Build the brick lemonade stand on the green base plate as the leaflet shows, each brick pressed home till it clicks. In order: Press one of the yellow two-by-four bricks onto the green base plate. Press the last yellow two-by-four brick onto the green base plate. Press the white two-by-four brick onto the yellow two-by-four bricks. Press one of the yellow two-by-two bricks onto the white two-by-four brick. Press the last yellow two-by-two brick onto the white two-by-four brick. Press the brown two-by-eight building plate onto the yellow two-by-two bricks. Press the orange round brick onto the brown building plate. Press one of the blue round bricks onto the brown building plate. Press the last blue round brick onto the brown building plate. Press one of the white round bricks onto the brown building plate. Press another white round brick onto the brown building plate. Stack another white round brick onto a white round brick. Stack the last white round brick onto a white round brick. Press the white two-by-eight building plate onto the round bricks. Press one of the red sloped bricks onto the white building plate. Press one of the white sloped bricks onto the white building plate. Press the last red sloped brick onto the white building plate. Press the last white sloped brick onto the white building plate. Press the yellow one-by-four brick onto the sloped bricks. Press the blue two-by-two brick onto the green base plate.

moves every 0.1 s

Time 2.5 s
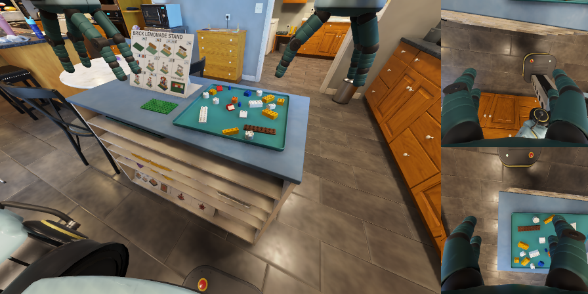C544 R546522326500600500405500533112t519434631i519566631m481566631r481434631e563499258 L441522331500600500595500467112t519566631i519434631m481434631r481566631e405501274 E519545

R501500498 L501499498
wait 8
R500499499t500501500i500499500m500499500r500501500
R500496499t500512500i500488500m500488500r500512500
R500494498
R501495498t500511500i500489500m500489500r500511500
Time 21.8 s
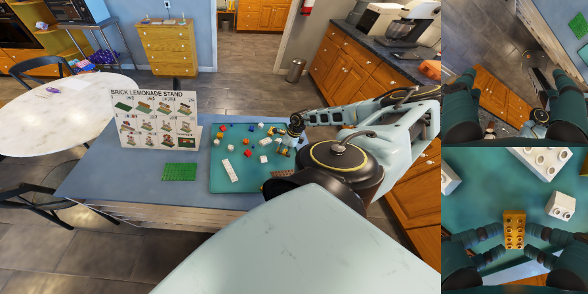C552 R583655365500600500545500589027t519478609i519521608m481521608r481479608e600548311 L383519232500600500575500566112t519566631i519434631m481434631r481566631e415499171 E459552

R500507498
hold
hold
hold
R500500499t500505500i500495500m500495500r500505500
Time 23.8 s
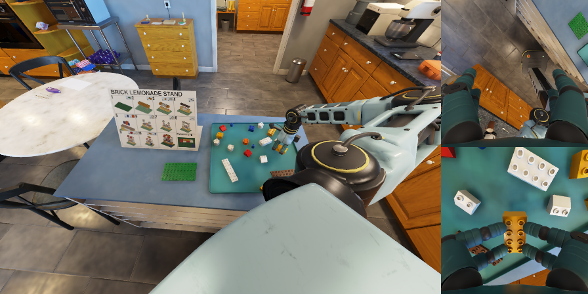C552 R573647363500600500567500574020t519483609i519519609m481518609r481482609e601547308 L383519232500600500575500566112t519566631i519434631m481434631r481566631e415499172 E459552

R431488486500545500500
R426491485500545501500
R425493484500545501500
R424495483500544501500
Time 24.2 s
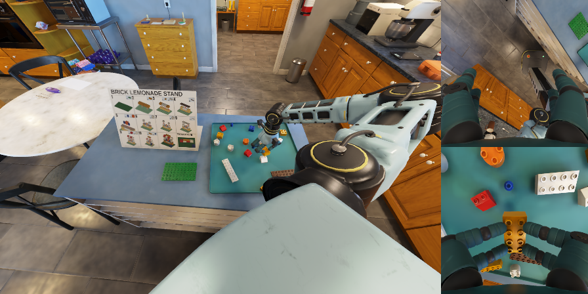C552 R550644359500600500595500533020t519483609i519519609m481518609r481482609e598549314 L383519232500600500575500566112t519566631i519434631m481434631r481566631e415499171 E459552

R424497483500544500500
R423498483500543500500
R423499483500543501500
R424499484500543501500e454516537
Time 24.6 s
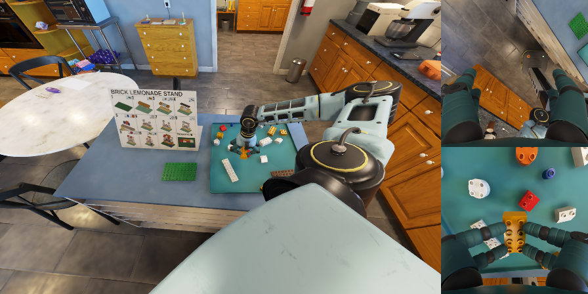C552 R525643354501600500599499484020t519483609i519519609m481518609r481482609e587554326 L383519232500600500575500566112t519566631i519434631m481434631r481566631e415499171 E459552

R424500484500543501500e449515535
R424501484500543500500e442515533
R424502484500543500500e438514529
R424503484501544501500
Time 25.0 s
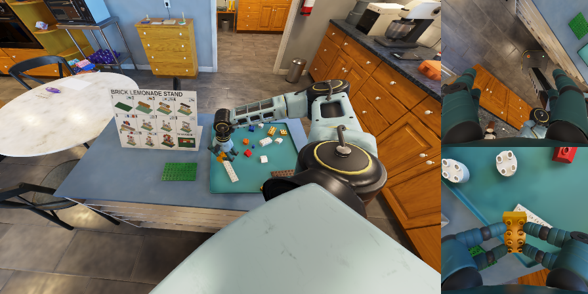C552 R500644349501600499580499440020t519483609i519519609m481518609r481482609e569560337 L383519232500600500575500566112t519566631i519434631m481434631r481566631e415499171 E459552

R425504484501545501500
R426504484501545501500
R431506484500545501500
R437507485500543501500
